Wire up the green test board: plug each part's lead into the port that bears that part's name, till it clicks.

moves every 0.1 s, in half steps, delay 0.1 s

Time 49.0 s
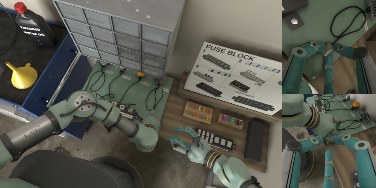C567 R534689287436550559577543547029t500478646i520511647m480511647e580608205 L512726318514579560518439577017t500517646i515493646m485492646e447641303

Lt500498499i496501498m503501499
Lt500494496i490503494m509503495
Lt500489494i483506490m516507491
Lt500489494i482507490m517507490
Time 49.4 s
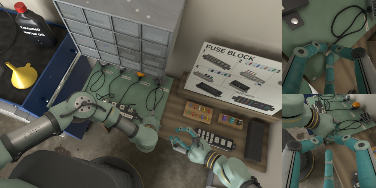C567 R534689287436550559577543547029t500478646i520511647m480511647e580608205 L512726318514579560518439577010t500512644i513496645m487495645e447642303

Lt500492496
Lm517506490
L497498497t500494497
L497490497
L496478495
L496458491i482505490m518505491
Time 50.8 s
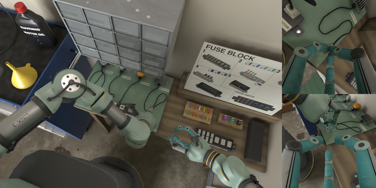C567 R532689289435549558576543549029t500478646i520511647m480511647e580609207 L507709316523582552540443572007t500508643i512497645m487496645e440624315

R440496545513482499500 L458468512491572506500i481504489
R435496549515482500500 L455468511492572501500t500497498m519504489
R434496550515482500500 L455468511492572497500i480503489
R433496548515482500500 L454470514494570490500e388474542
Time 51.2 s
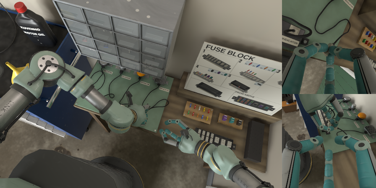C567 R523689296429545554570539559029t500478646i520511647m480511647e579612217 L501704318538586534569449551007t500508643i512497645m487496645e425617326

R431496549514480499500 L453470512498570484500e391474534
R432496550514480499500 L451470513501568476500t500493497i483507491m517507491e384486528
R432498550514480499500 L451470513504566471500e375508521
R432498550515480500500 L449470513506564465500e365532512
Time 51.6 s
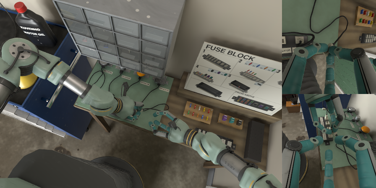C567 R511689305423541549563533570029t500478646i520511647m480511647e577616228 L494699320555583513580444521007t500508643i512496645m487496645e405613332

R434494550515482500500 L452468515512562459500t500493496i482506490m518506490e379524504
R438494544513484499500 L451470513516556453500t500492496e392522497
R447496536511486500500 L452474510519552450500
R461496526508488499500e475508551 L458476508520544451500m518507490
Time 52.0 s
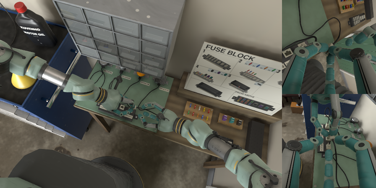C567 R500689313418537544554527579029t500478646i520511647m480511647e572620240 L486694322573568494567427489007t500508643i512497645m487496645e384617334

R472498517506492500500e479502540 L464476508518536454500
Re486496529 L474482504516526464500
R493498503 L481488501509518475500t500493496m518506490
L488492498506510487500
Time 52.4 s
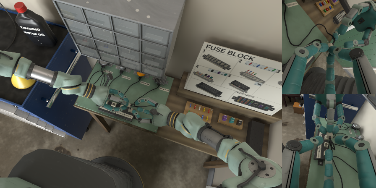C567 R494688317416535540550524583029t500478646i520511647m480511647e569620247 L480690323586548482541415468006t500507643i512497645m487497645e372620332

R499496498 Lt500494497m517506491
Rm500501500
Lt500495497i483506491
hold
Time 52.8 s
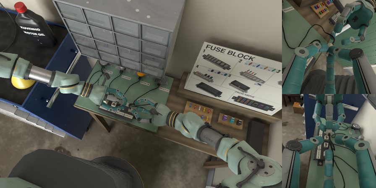C567 R494688317416535540550524583029t500478646i520511647m480511647e569620247 L479689323588544480535413464006t500507643i512497645m487496645e371621332

Li484505491m517505491
hold
Lm516505492
L500498496t500496498
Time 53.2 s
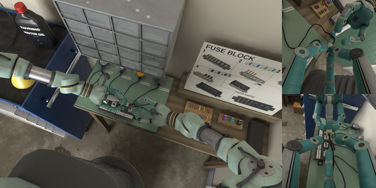C567 R494688317416535540550524583029t500478646i520511647m481511647e569620247 L479689323588544480535413464006t500507643i512497645m487496645e371621332

hold
Li484505492
hold
hold
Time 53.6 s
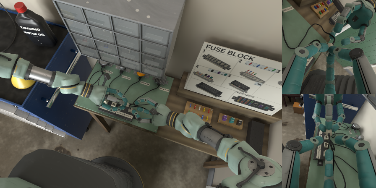C567 R494688317416536540550524583029t500478646i520511647m480511647e569620247 L479689323588544480535413464007t500507643i512497645m487496645e371621332

R492500501501498504500 Li485505492m516504492
R483504507505496507500 Lt500497498i485504492m515504492
R472510511507492512500
R463514515508492516500 Li486504493m515504493
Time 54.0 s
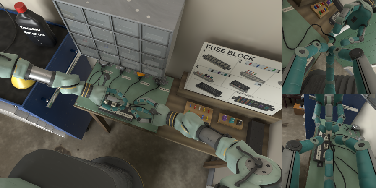C567 R493689318414533540548524584029t500478646i520511647m480512647e568621248 L479689323588544480535413464007t500508643i513497645m487496645e371621332

R463514515506492515500 Li485504492
R466510513t500504500i496498500m504498500 Lt500496498i484505492m516505492
R476504509i495498500m504497500
R483502505t500504500i495498500m505497500
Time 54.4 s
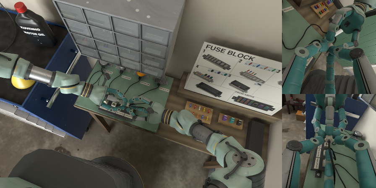C567 R487691321410525537543525587025t500480646i518510647m482511647e564628252 L479689323588544480535413464007t500508643i513497645m487496646e371621332

Rt500504500i495497500m505497500
Rt500504500i495497500m505497500 Li485504492m515504492
Rt500500501i495497500m505497500 Lt500497498
Rt500499500i494496499m505497500 Lt500498499i487505493
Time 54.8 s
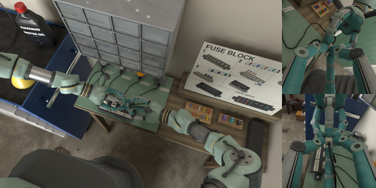C567 R486692321411525537543524587016t500483647i514509648m487507647e563629253 L479689323588544480535413464007t500507643i512496646m486496646e371621332

Ri498499499m505497500 Li487506493
R495498498m505497499
Rm505497499 Li487507492m516503492
Ri499499499m505497500
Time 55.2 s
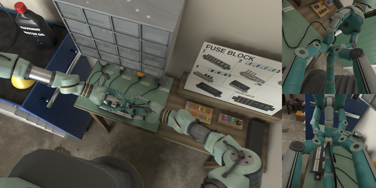C567 R486692322411525537543524587012t500482647i514508648m493504647e563629253 L479689323588544480535413464007t500507643i512495646m486497646e371621332

Rm504498500 Li487507493
Rm504497500
Rt500505498i492495496m506496496
Rt500514494i482489490m516491489 Li491505495m512503495
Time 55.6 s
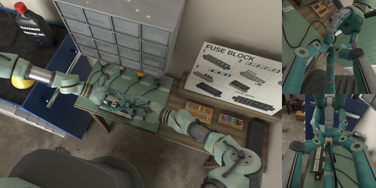C567 R486692322411525537543524587009t500482647i514508647m496502647e563629253 L479689323588544480535413464007t500507643i512496646m486496646e371621332

Rt500521489i473485481m524487479 Lt500499500i497502499m504501499
Rt500521488i472484480m525486478 Lt500501500i501500500m499500500
Rt500518490i476486483m521487482 Lt500502500i502499500m499499500
Rt500518490i475485482m522487481 Lt500504500i502498500m498498500
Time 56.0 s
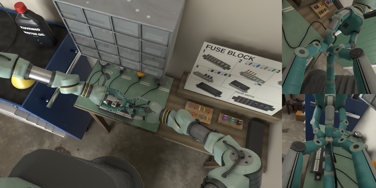C567 R486692321411525537543525587003t500486645i511508646m499501645e563629253 L479689323588544480535413464009t500508643i513495646m485496646e371621332

Rt500513493i481488488m516490487 Lt500505500i503498499m497498499
Lt500510502i505495500m495494500
Lt500509502m496494500
Rt500514493 Lt500508502i504496501m498495500
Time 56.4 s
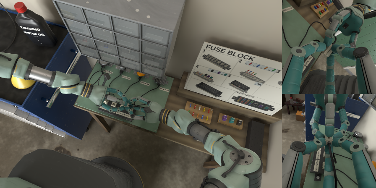C567 R486692321411525537543525587004t500485646i511508646m499501645e563629253 L479689323588544480535413464021t500516644i517492646m481492646e371621332

Lm500498501
Lt500503501
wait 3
L495496498
R499498498500502500500 L483490500
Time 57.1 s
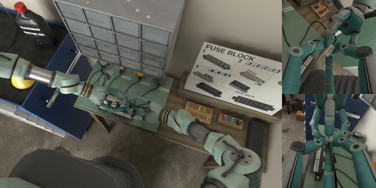C567 R486692322411525537543525587004t500485646i511508646m499501645e563629253 L479689323588544480535413464029t500523646i520489646m480489647e371621332

R497498499497504499500 L469484504
R495500498490512497500 L446480506498496501500
R490502497481520495500 L427478505494490502500
R485508500468534491500 L404484501489482504500
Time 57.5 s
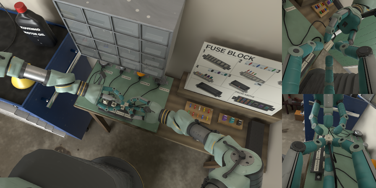C567 R486692322412527540546527585004t500485646i511508646m499501645e564629253 L474687324588544480536413465029t500523646i520489646m480489647e367619332

R481510501461542487500 L391494496485474506500i500499500
R477512502454550486500 L382504490480468508500
R478514500449552486500 L383512488478462509500
R478518498447554486500 L392512487478464509500
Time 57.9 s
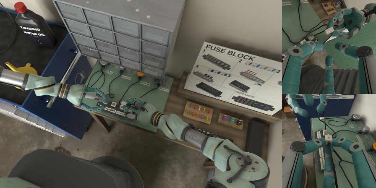C567 R483695323426543552567540562004t500485646i511508646m499501645e566628250 L455686324588546490543412479029t500523646i520489646m480489647e349617326

R478518498448554484500 L404512486480466508500
R478516500448554484500 L429508489485476506500
R480514504448554484500 L451506491489482504500
R481516505449556486500 L476502494
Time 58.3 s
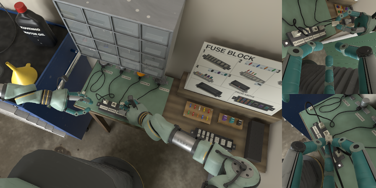C567 R480698323448565555585547524004t500485646i511508646m499501645e564638248 L439689323587549501549413498029t500523646i520489646m480489647e331621314

R481518505448556484500t500515493i480487487m518489486e443492585 L490500497
R481516505448556484500e434478595
R481516505448554484500t500515492e427468598
R481516505448554484500t500514493i481488488m517490487
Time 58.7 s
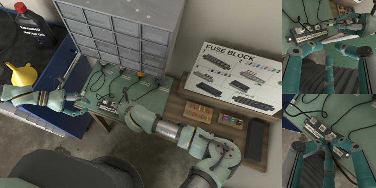C567 R477702324471584545589541482004t500485646i511507646m499501646e555638261 L437689323587550503550413501029t500523646i520489646m480489647e328621312

R481516505448554484500
R481516505448554484500
R481518505449554486500
R484520508454548486500
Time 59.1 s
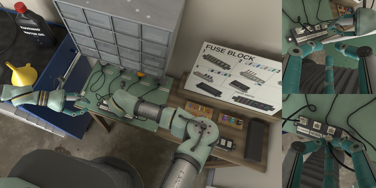C567 R474706325490597523580522444004t500485646i511507646m499501646e541634275 L437689323587550503550413501029t500523646i520489646m480489647e328621312

R489524511461542489500
R495526515473528491500
R502526516483518496500
R505522513492508497500
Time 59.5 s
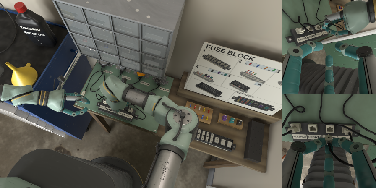C567 R472711327499600502566502424004t500485646i511507646m499501646e528633284 L437689323587550503550413501029t500523646i520489646m480489647e328621312

R506516509
hold
R501502502
hold
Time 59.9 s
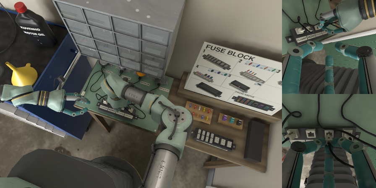C567 R473714329500600500564500423004t500485646i511507646m499501646e525635285 L437689323587550503550413501029t500523646i520489646m480489647e328621312

hold
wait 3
R503496497 L505498496
R505496496
hold
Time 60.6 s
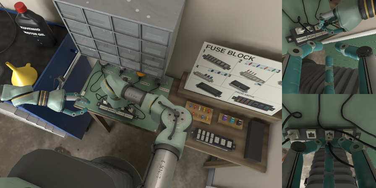C567 R473714329500600500564500423004t500485646i511507646m499501646e524635285 L437689323587550503550413501029t500523646i520489646m480489647e328621312

hold
hold
R500498496504498499500
R500500496507496495500
R500504494510492492500
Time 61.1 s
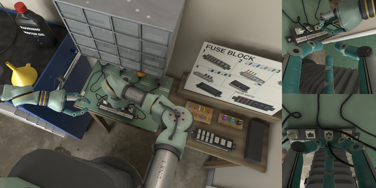C567 R473714329500600501564500423004t500485646i511507646m499501646e525635285 L437689323587550503550413501029t500523646i520489646m480489647e328621312

R500506494511492489500
R500508494509492490500
R500510494508496493500
R500514496
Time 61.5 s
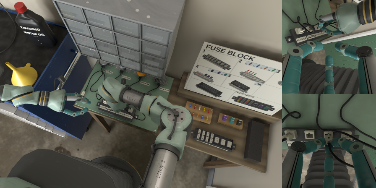C567 R473715329506600506567501426004t500485646i511507646m499501646e524635285 L437689323587550503550413501029t500523646i520489646m480489647e328621312

R503520497
R503522497
R503524497t500516492i479487486m519489485 L503498497
R503522497t500518490i476485483m521488482
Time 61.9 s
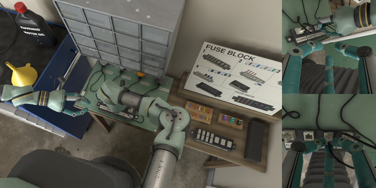C567 R473717328507599509568501426004t500485646i511507646m499501645e524636285 L437689323587550503550413501029t500523646i520489646m480489647e328621312

Rt500520489i474484481m523486479
R504508499
R504500499m523486480
R504494499
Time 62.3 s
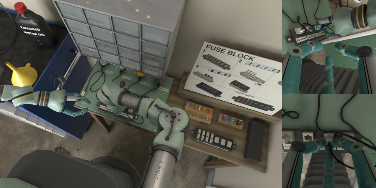C567 R473719328507599509568502427003t500486645i511508646m499501645e523637285 L438689323587550503550413501029t500523646i520489646m480489647e328621312

R504492499
R503492497
Rt500517491i478485484m521488483
Rt500514493i482487488m516490487
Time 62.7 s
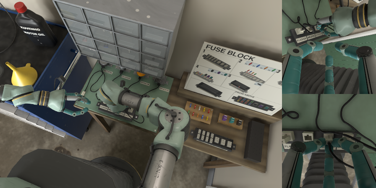C567 R473718328507599508568501427003t500485646i511508646m499501645e523637285 L438689323587550503550413501029t500523646i520489646m480489647e328622312

hold
hold
R501494497m517491487
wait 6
Le504498505
Le506500504
Rt500511495i486491491m513493491 L502496495t500497500i498502500m503501499e506500504
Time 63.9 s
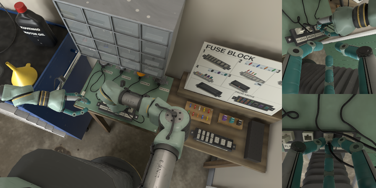C567 R473718328507599508568501427004t500485646i511507646m499501645e524636285 L438689323587550503550413501029t500523646i520489646m480489647e328622312

Rt500504498i495497497m504497497 L500496496497496499500t500497499i496502499m506503498e524464529
Rt500499500i501500500m499500500 L497500499498490501500t500498500i498501500m502501499e532454533
Rt500498500i502501500m498501500 L490510506496476506500t500496499i495503498m506503498
Rt500497500i503501500m498502500 L478526521494458513500t500500501i500500501m499499501e556436549
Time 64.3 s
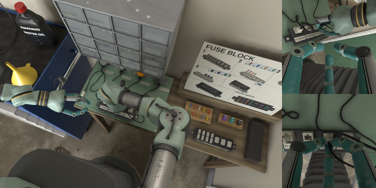C567 R473718328507599508568501426007t500483647i512508647m497501646e523636285 L438688322587549501549413502023t500520646i517490646m484491646e329620312

Rt500496500i503502500m497502500 L463532538493440520500t500498499i496502498m504502498e552434546
Rt500489500i509505500m483510501 L449544550490422530500t500501501i502499501m497499501e544452536
R501488497t500492500i507503500m483510501 L434562556487410539500e531482524
R500470496t500497500i505502500 L423568556484404543500e520512512
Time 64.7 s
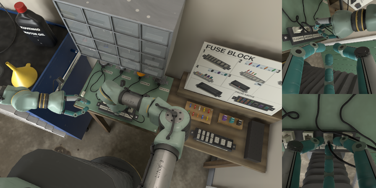C567 R473718328507599508568501426017t500477647i516510647m493504646e524636285 L438688323587548510546412512019t500518646i515491645m486492645e334613318

R501438497501498502500t500502500m493504500 L418570549482402546500t500501500e513534506
R500408496t500501500i499499500m499501500 L421566540480406542500e508556499
R503394492505494502500t500502499i497498499m503498499 L433556533480414536500e513566499
R507396484512486504500t500506497i491495496m510494496 L449544529481424527500e520564503
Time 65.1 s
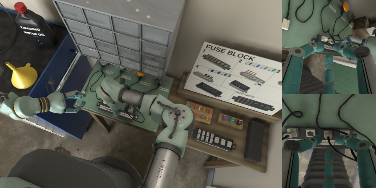C567 R473710328506599509568502427033t500475647i521512647m479512647e526631286 L428698333564564543548423542023t500520646i517490646m483491646e336617318

R514418475522476506500t500503499i496498498m504498498 L465538531486434518500
R521442466532464511500t500507498i492495496m508496496 L474540532489442515500
R524468458540454514500t500510496i488493494m511494494 L482548531492454512500
R529482452547448516500t500498501i502501502m497502502 L491550527495468509500
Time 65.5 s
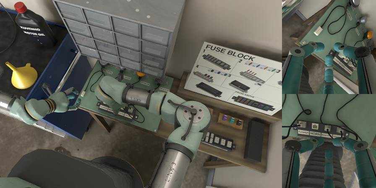C567 R475695326502598520576512436019t500479645i515508644m486508644e535622283 L419706339533576556536435567024t500520646i517490646m483491646e340626320

R527490449549446515500t500494503i509505504m490505504 L498544522496482506500
R527492449549444515500m489506505 L501536514
R525490449550444517500i506504502 L502520510
R526490451550444517500
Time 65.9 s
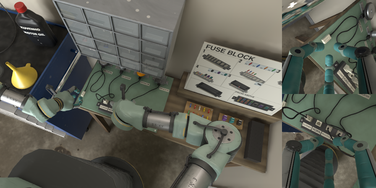C567 R479692319483588544589533469025t500478646i517510645m483510645e553626268 L417715344522579558528439574024t500520646i517490646m483491646e346631322

R528492450550444517500e580554353
R528492450550444517500e567558343
R527494453547448516500e552550353 L501498497
R524494458544452515500e538528378
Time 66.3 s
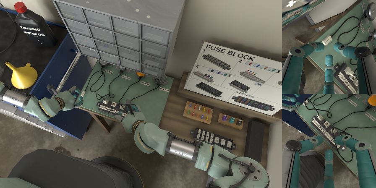C567 R482690311458570558589544511029t500477646i519512646m481511646e567634244 L417716344522579557528439574024t500520646i517490646m483491646e347632322

R520494469537460513500e524506420
R514494480528470511500e516494453
R506494489517482506500
R502496493508492503500
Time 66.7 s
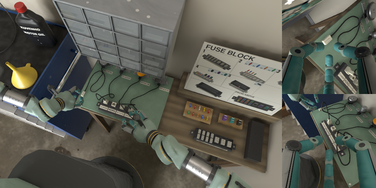C567 R486689305439553559579544543029t500477646i519512646m481511646e572637226 L418716344522579558528439574024t500520646i517490646m483491646e347632322

hold
hold
hold
hold
hold
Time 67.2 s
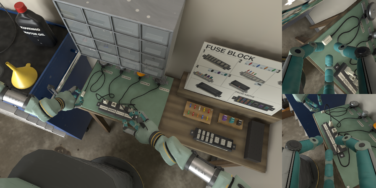C567 R486689304436550558577544547029t500477646i519512646m481511646e573636225 L418716344522579558528439574024t500520646i517490646m483491646e347632322

R496498500 L497498499
L496498500
hold
hold
hold
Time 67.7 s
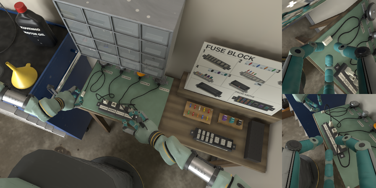C567 R486689305436550558577544547029t500477646i519512646m481511646e573637225 L417716344522579557528439574024t500520646i517490646m483491646e346632322

L500498500
L501504504
L504512511
L509524522
L512532530
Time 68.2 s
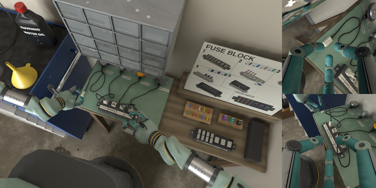C567 R486689305436550558577544547029t500477646i519512646m481511646e573637225 L418718346521579557528439574024t500520646i517490646m483491646e347632322

L512534530502500499500
L507530523
L504522511
R497498497 L500514506t500496500i497502500m503501500
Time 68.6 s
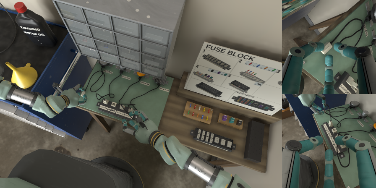C567 R486689305436550558577544547029t500477646i519512646m481511646e573637225 L419724351522579558528438573024t500520646i517490646m483491646e351635323

L501510502t500495500i496502500m504502500
L500510500i496502500
Lt500496500i496502500m504502500
L499504498t500498499i496502498m504501498
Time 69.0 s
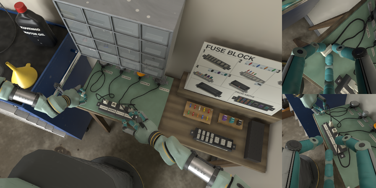C567 R486689305436550558577544547029t500477646i519512646m481511646e573637225 L420726351522578558528438573015t500515646i514493646m486493646e352636322

Lt500493496i490504494m510504494
Lt500489493i483507490m516507490
L499500498t500490494i483507490m517507490
Lt500493496
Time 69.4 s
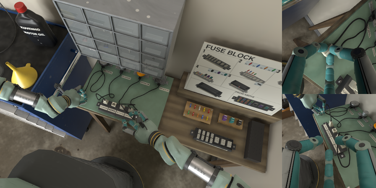C567 R486689305436550558577544547029t500477646i519512646m481511646e573637225 L420726351522579558528438573008t500509643i513496645m487496644e352637322

Lt500495498i483506491m517506491
L499496498i482506490
R497498503502496499500 L499488496i482505490
R494498511506492500500 L498478494
R486498529513482499500 L496458491m518505490
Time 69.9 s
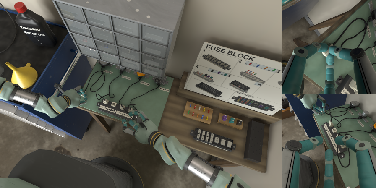C567 R486689305436550558577544547029t500477646i519512646m481511646e573637226 L420726351522578558528438573007t500508643i513496645m487496645e352636322

R480496542520474501500 L497440486e485462506
R474496560526464501500 L502426484504508499500m518504490e481454505
R474496566530460499500 L513424478505520496500t500496498
R475496568532460498500 L529434476510536492500i482504490
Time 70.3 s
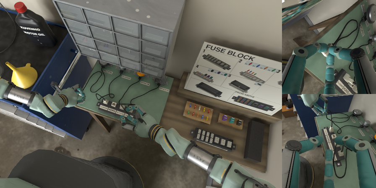C567 R483689311428544554569539561029t500477646i519512646m481511646e571631237 L419718349522578558528438573007t500508643i513496645m487496644e349631323

R478494558527464498500 L543446472515550488500
R482494541521472498500 L555456470518562486500m519504490
R486494525513480499500 L561460470520570486500i481504490
R494496511506488500500 L566462470522572485500
